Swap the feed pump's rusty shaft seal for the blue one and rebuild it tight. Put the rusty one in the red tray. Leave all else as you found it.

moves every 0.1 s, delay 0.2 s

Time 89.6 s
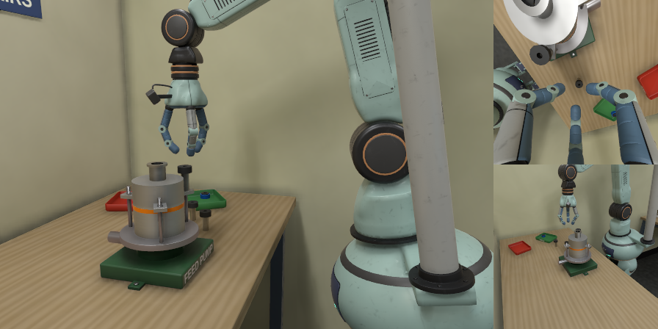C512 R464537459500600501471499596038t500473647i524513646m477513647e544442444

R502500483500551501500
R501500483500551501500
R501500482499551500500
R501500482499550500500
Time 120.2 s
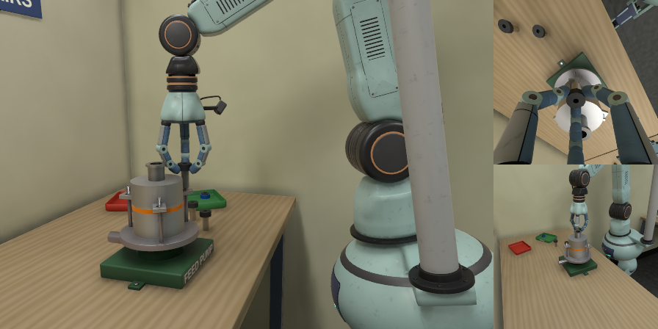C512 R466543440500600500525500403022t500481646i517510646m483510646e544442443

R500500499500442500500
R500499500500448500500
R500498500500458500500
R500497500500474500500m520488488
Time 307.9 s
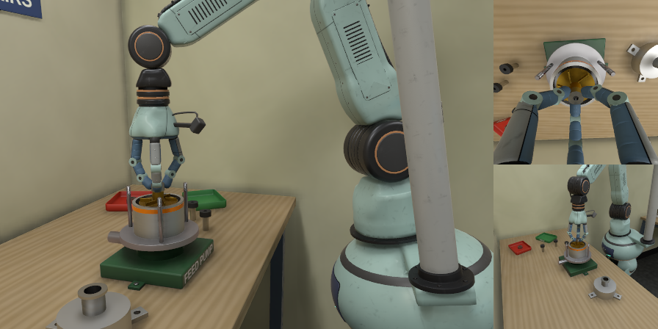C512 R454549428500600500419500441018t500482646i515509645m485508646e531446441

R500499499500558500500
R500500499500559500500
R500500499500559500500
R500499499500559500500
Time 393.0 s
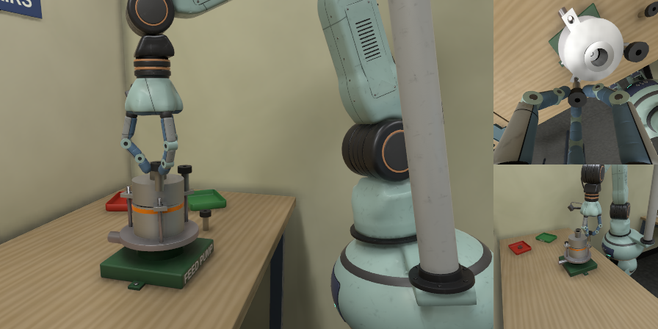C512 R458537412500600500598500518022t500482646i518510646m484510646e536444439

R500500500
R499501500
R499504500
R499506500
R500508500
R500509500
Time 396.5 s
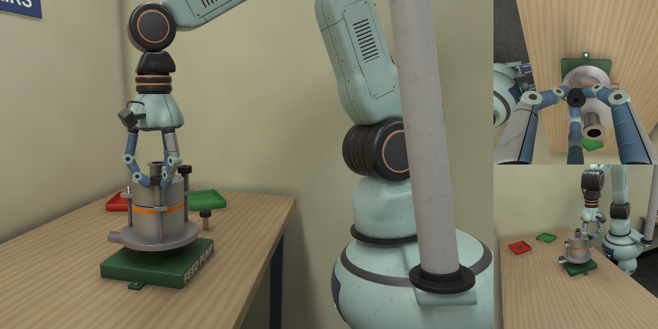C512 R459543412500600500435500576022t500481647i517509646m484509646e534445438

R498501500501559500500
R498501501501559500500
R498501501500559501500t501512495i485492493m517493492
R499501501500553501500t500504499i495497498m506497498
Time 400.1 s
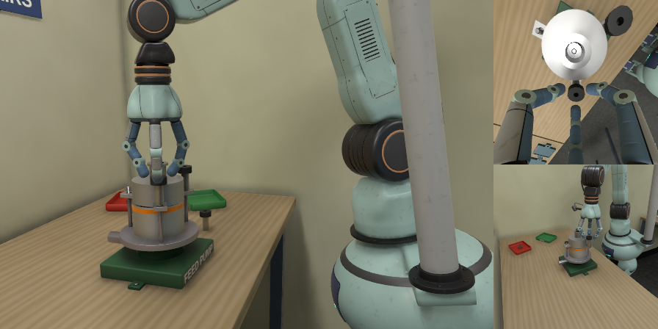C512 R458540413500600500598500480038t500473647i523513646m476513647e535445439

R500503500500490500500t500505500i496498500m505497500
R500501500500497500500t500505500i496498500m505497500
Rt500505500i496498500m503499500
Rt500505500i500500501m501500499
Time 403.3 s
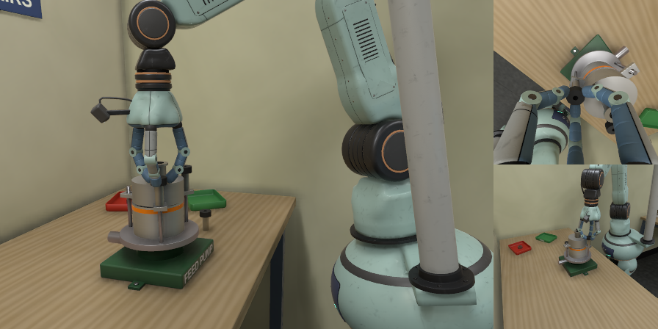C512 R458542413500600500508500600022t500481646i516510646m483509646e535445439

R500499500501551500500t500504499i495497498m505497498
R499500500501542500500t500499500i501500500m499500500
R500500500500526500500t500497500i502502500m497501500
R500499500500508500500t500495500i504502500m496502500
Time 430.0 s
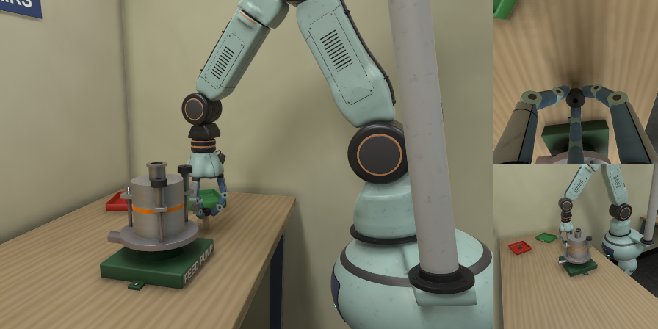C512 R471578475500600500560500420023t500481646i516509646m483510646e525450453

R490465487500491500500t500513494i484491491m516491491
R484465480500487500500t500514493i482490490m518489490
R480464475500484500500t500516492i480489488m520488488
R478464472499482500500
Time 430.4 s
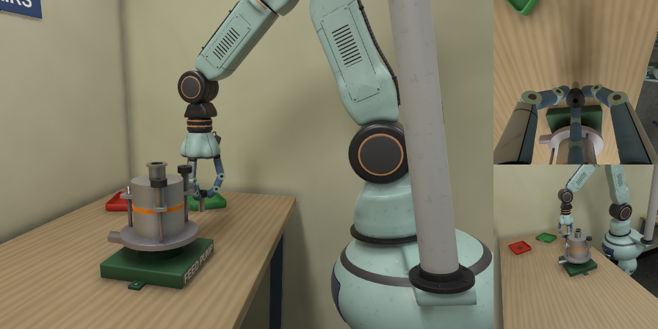C512 R469565472500600500566500425022t500481646i516509646m483510646e532446449

R477464471499482500500t500515493i480489489
R476464471500482500500
R477465472500482500500
R477468471499483500500
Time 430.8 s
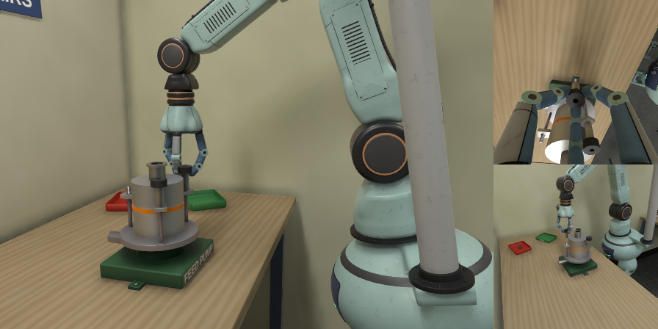C512 R460549460500600500583500444022t500481646i516509646m483510646e536445445

R477472471499483500500
R476479471499482500500
R477487472499483500500
R479495474500486500500
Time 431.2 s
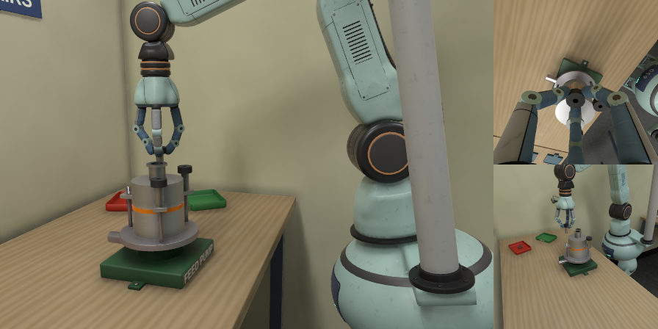C512 R450534447500600500595500468022t500481646i516509646m483510646e533445444

R481498477500488500500
R487503483499492500500
R493507490499496500500
R497511496t500513494i484491491m517490490
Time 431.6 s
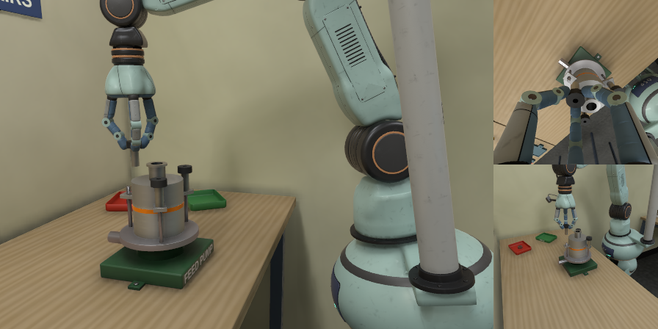C512 R440531435500600501600500491022t500481646i516509646m483510646e525449441

R499514499t500510495i486493493m514492492
R499510500500500501500
R500505500
R501502500i487493493
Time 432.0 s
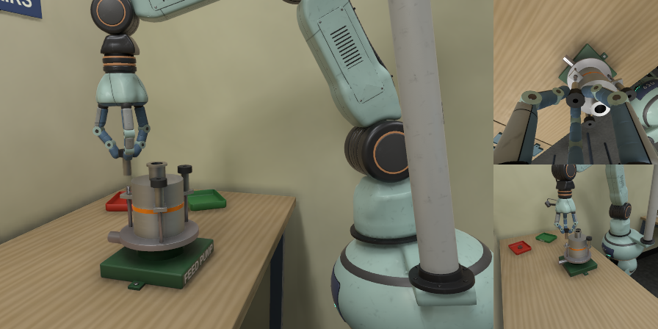C512 R438535432500600500600500494022t500481646i516509646m482510646e522450441

hold
hold
R499500501
R499501502
R500504502
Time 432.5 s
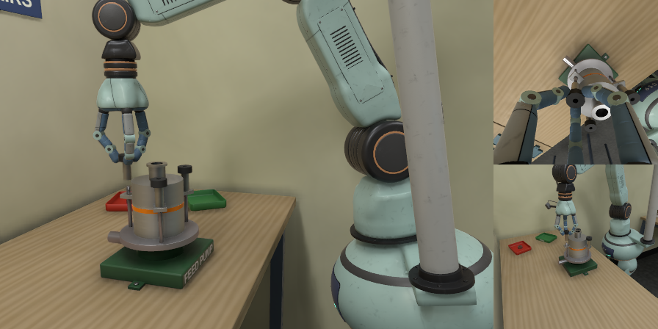C512 R438537432500600500600500494022t500481646i516510646m482510646e522450441

R500506501
R500507500
R500509500
R500510500
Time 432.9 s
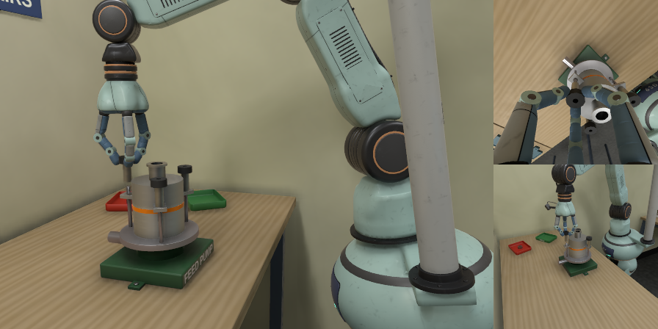C512 R438538433500600500600500494022t500481646i516510646m482510646e522450441

R500510500
R500507500
R500504500
Rt500511496i486492493m516491492
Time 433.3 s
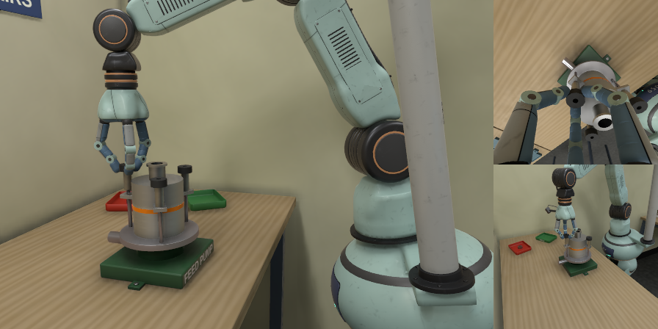C512 R438542433500600500600500494022t500481646i516510646m482510646e521451441

Rt500513495i484491492m518490491
Rt500514493i482490490m519489489
Rt500515493i481489489m520488488
R500501501500502500500
R500501501500514500500
R500501501500529500500
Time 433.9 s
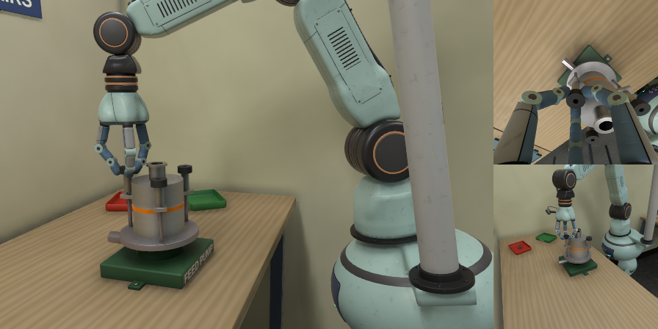C512 R438543433499600500600501494022t500482646i516510646m482510646e520451441

R499501501500544500500
R499501501500555500500
R499501500500559500500
R499501500500560500500
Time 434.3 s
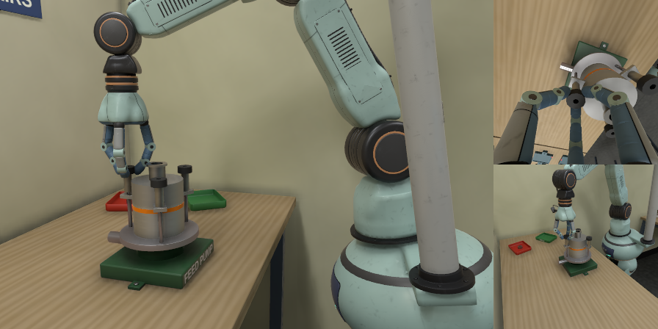C512 R438543433499600500585500447022t500482646i516510646m482511646e521451441

R499501501500560499500
R499501501500560499500
R499502500501560500500i477494488m518484488
R499501500501560501500
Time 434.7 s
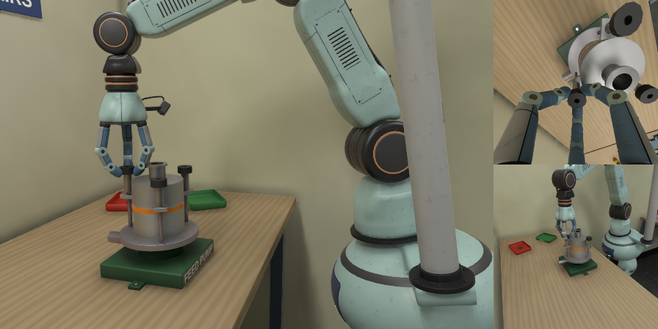C512 R438543433501600499512499401021t500483646i518507647m485513645e520451441

R499501501501559501500i477494488m517484489
R498501501501560500500
R498501501500559500500
R498501502500560501500
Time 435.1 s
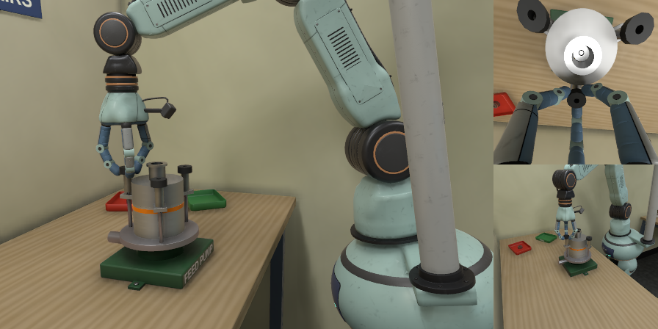C512 R439543433500600500430500429022t500482646i518508646m484511645e520451441

R498501502501560500500
R498501502501559500500i477494489m517485490
R498501502500560500500
R499501503500560501500
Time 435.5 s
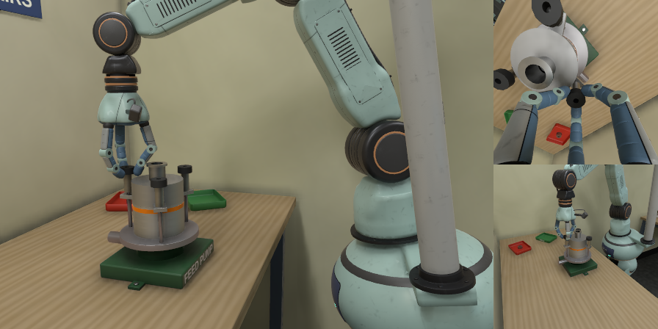C512 R438543432500600500400500510022t500482646i517508646m484510645e520451441

R499501503501559500500
R500501503501559500500i478496489m518487489
R500501503501560500500
R500501502500559500500
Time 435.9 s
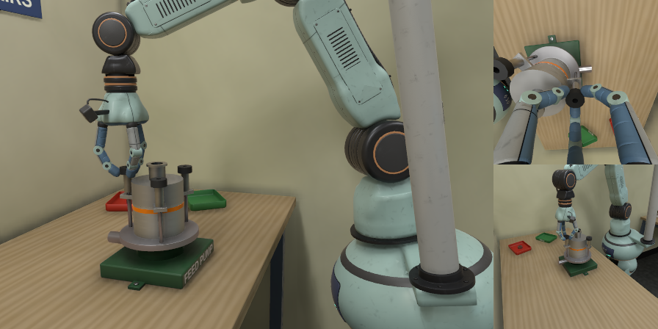C512 R438543432500600500446500584022t500481646i516508646m482509646e520451441

R501501502500559500500
R501501502501559500500i480494490m520489488
R501501502501559500500
R501501501501558500500t500512495i486495493m516492492
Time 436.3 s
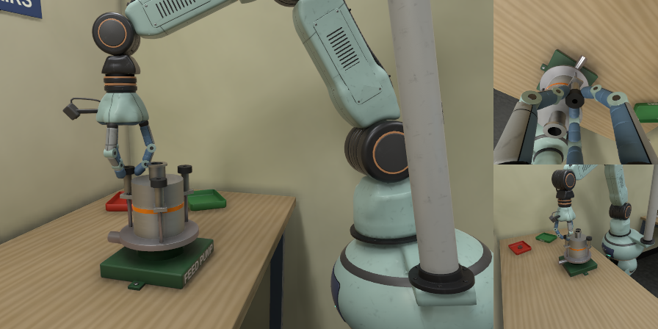C512 R438543433500600500532500595022t500481646i514509646m481508646e520451441

R501501501500552500500t500504499i495498498m505496498
R501501501501543500500t500499500i501501500m499499500
R501501500501527500500t500496500i503502500m498500500
R500500500t500495500i504503500m496502500
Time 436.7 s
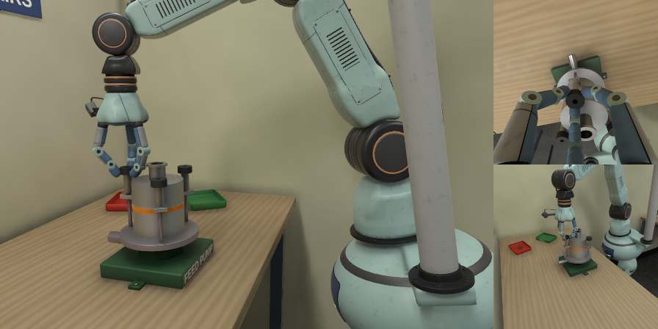C512 R438543433500600499590500543023t500480647i515509646m480509646e520451441

R500493499500487500500t500494500i507504500m496504500
R500486498500467500500t500496500
R500490498500453501500m500502500
R501497499500445500500
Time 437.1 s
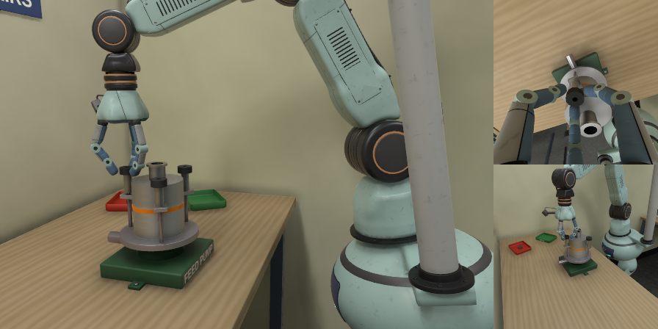C512 R438541433500600500590500543035t500474647i521513646m476512647e520451441

R500500500500442499500
R500500500499441500500
R500500500499442500500
R500500500500440500500
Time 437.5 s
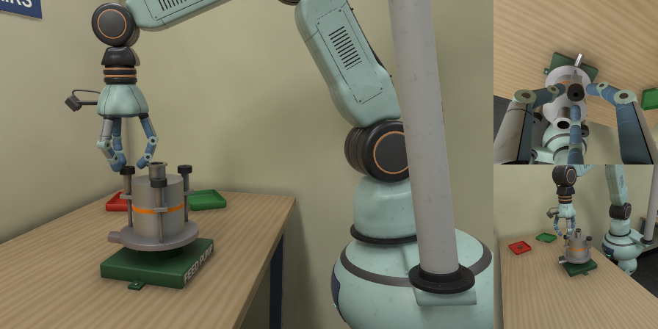C512 R438540432500600500530500596038t500473646i523514646m477513647e521451440

R500500500500440500500
R500500500500442500500
R500500500500442500500
R500500500500440499500
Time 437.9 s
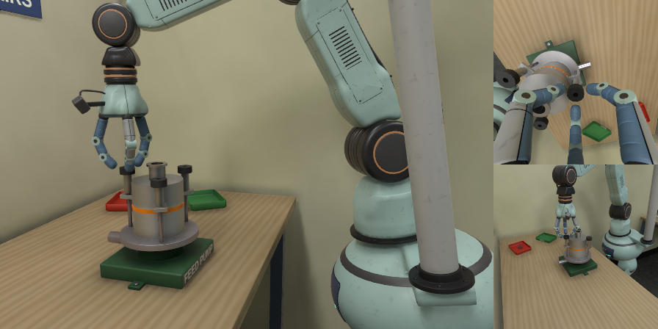C512 R438539432500600500444500583038t500473646i523514646m477513647e521451440

R500500500499441499500
R500500500499442500500
R500500500500440500500
R500500500500440500500
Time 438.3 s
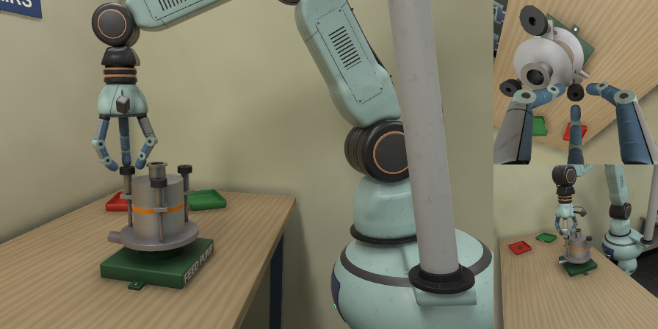C512 R438540432500600500400500509038t500473646i523514646m477513647e521451441

R500500500500442500500
R500500500500442500500
R500500500500442500500
R500500500500441500500
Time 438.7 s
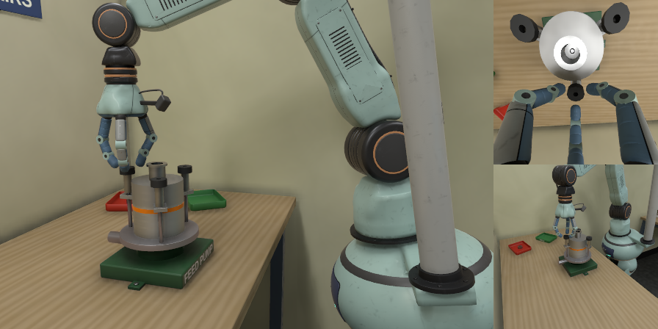C512 R438539432500600500431500427038t500473646i523514646m477513647e521451441

R500500500500441500500
R500500500500440500500
R500500500500441499500
R500500500500441499500
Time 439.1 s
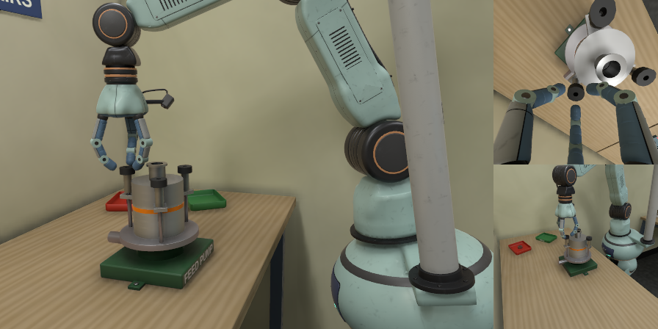C512 R438539432500600500513500401038t500473646i523514646m477513647e522450441

R500500500499442500500
R500501500499443500500
R500503500500451500500
R500506500500463501500t500505500i497498500m504498500
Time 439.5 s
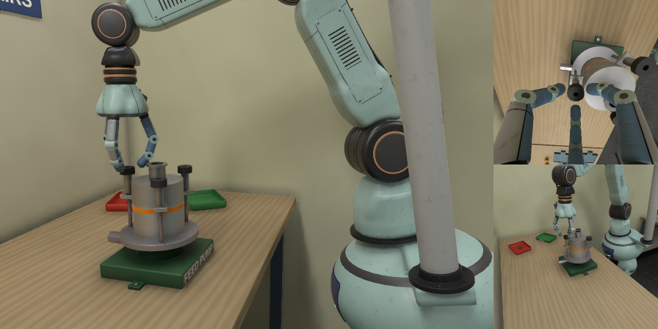C512 R438539432500600500585500448038t500473646i523514646m477513647e521451441

R500505500500477500500
R500502500500490500500t500505500i497498500m504498500
R500501500t500505500i496498500m505498500
Rt500505500m504498500
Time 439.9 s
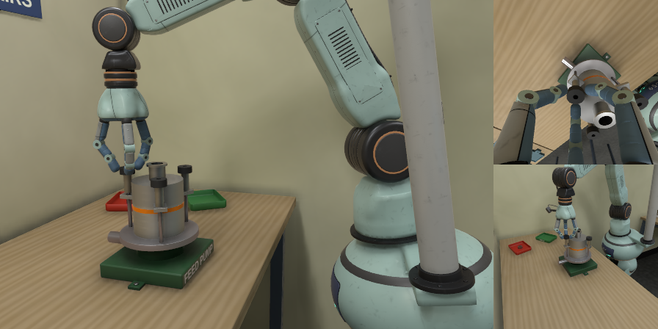C512 R438541432500600500600500493031t500478646i521512646m480511647e521451440

R500500500500500500500t500499500i496498500m501500500
Rt500499499i496498500
R500501500500502500500t500505498i496497498m506496497
R500500500500514500500t500512496i489493494m514492493
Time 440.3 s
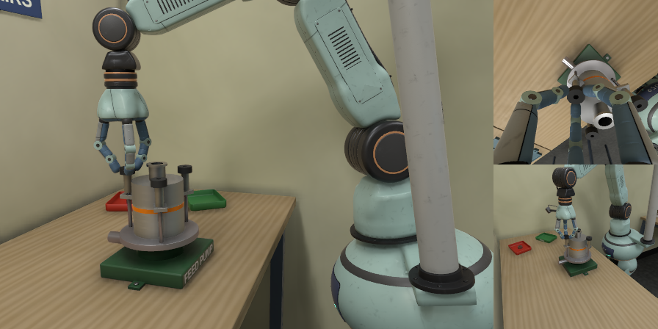C512 R438541432500600500600500495026t500479647i518511647m481511647e521451440

R500500500500529500500t500514495i486492492m516491492
R500500500500544500500
R500500500500554500500
R500500500500558500500i485492492m515490491
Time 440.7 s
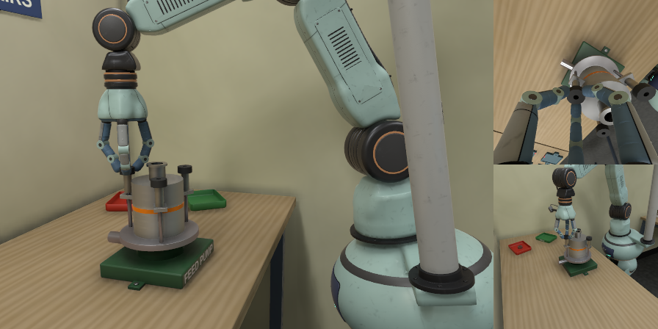C512 R438542432500600500594500465023t500481646i517510646m483510646e521451440

R500500500500559500500t500514493i483491491m517489490
R500500500501560500500t500516492i481490489m519488489
R500500500501560500500t500517492m520488489
R500500500500559500500
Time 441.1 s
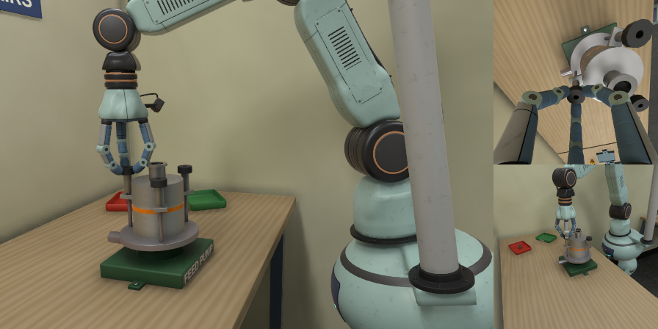C512 R438542433500600500533500406022t500481646i517510646m483510646e521451441

R500500500500559500500
R500500500500560500500
R500500499500560500500
R500500499500559500500
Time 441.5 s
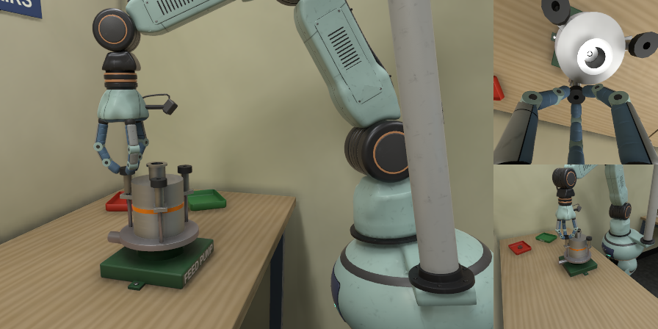C512 R438542433500600500447500415022t500482646i517510646m484510646e521451440

R500500500500559500500
R500500500500558500500
R500500499500559500500
R499500499500559500500
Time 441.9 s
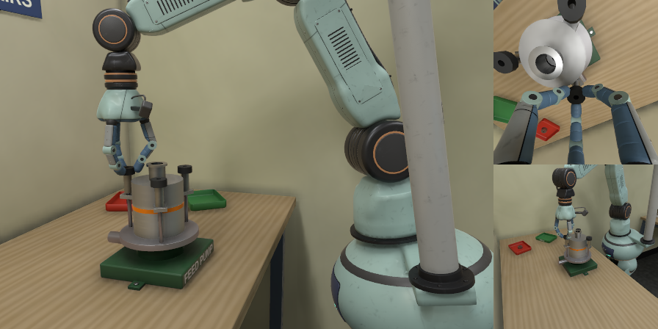C512 R438542433500600500401500488022t500482646i517510646m484510646e521451441

R499500500500559500500
R499500500501560500500
R499500500501559500500
R499500500500558501500
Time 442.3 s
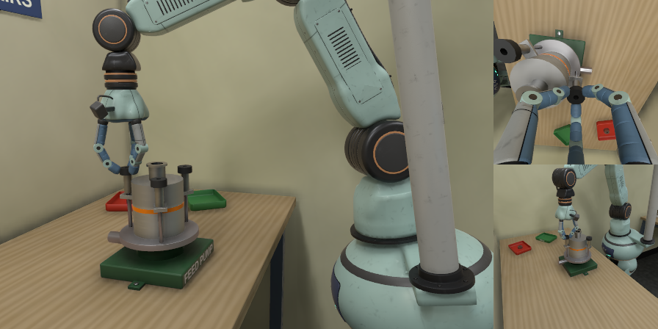C512 R438542433500600500429500570022t500482646i517510646m483510646e521451441

R499500500500559501500
R499500500500559500500
R499500500501560500500
R500500501501559500500
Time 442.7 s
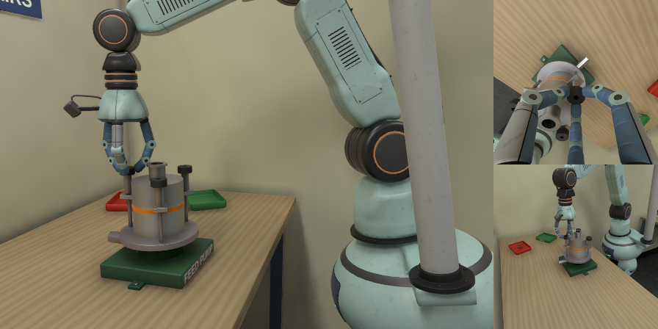C512 R438542432500600500510500600022t500482646i517510646m483510646e521451441

R500500501500558500500t500513494i486493493m516490492
R500500501500552500500t500504498i495497498m505497498
R500500500501542500500t500499500i501501500m499500500
R500500500501526500500t500497500i503501500m497501500
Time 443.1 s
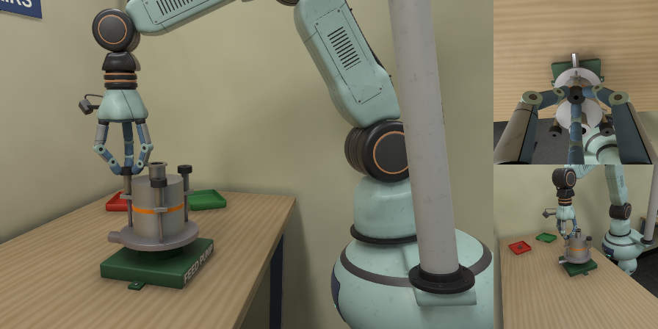C512 R438542432500600499583500556023t500482646i517510646m483511647e521451441

R500500500500509500500t500495500i504503500m496502500
R500496500500486500500t500493500i505503500m495503500
R500493500500466500500t500495500i503502500m496502500
R500495500500452500500
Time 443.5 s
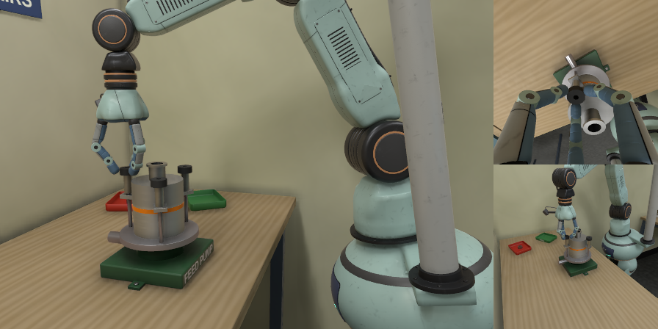C512 R438542432500600500595500530031t500477647i520512646m480512647e521451441

R500499500500445500500
R500500500499442500500
R500500500499442500500
R500500500500442500500
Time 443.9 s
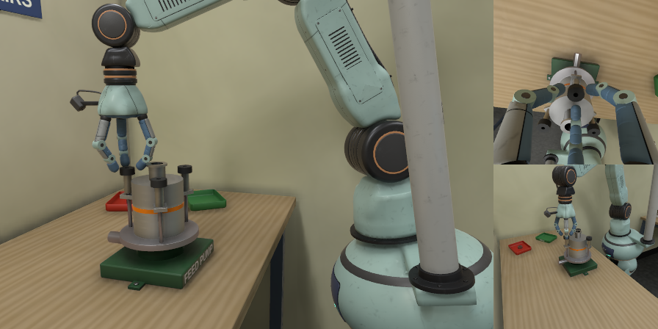C512 R438540432500600500549500587038t500473647i522514646m477514647e521451440

R500500500500441500500
R500500500500441500500
R500500501500441500500
R500500500500441500500i501500501
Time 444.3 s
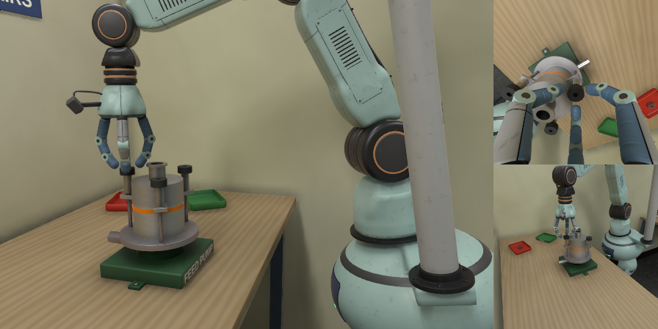C512 R438540432500600500464500593038t500473647i522514646m476514647e521451440

R500500500499441499500
R500500500499441499500
R500500500500441500500
R500500500500441500500
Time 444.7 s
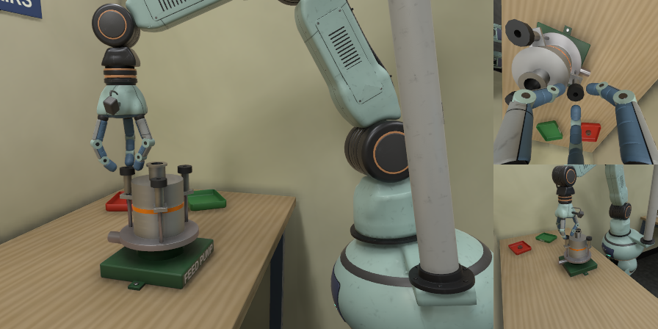C512 R438540433500600500405500530038t500473647i523514647m476514647e521451441

R500500500500441500500
R500500500500442500500
R500500500500441500500
R500500500499441500500
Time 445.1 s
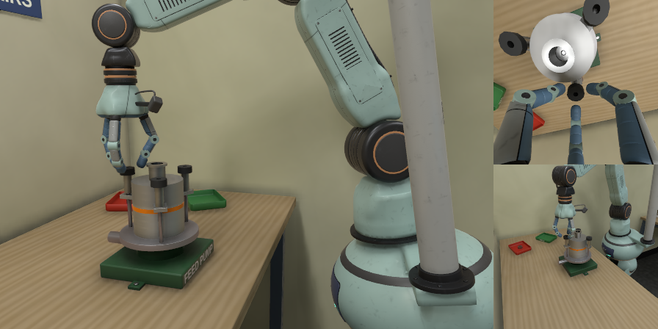C512 R438540433500600500417500444038t500473647i524514647m476514647e521451441

R500500500499440500500
R500500500500441500500
R500500500500441500500
R500500500500442500500
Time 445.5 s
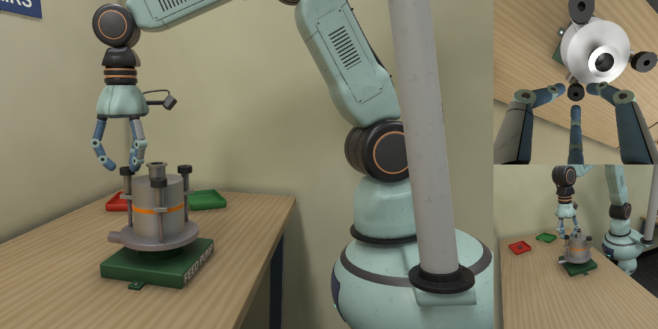C512 R438540433500600500492500400038t500473647i524514647m476514647e521451441

R500500500500441500500
R500500500500441500500
R500501500500443500500
R500503500500451500500
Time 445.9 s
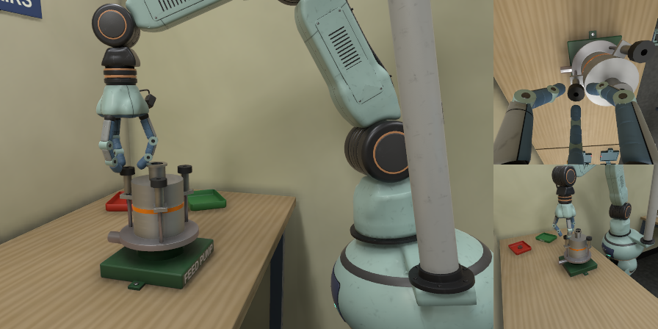C512 R438540433500600500572500431038t500473647i524514647m476514647e521451441

R500505500500462500500t500505500i495497500m505497500
R500505500500477500500
R500503500500491500500t500505500i495497499m505497499
R500501500500497500500t500505500i495497499m505497499
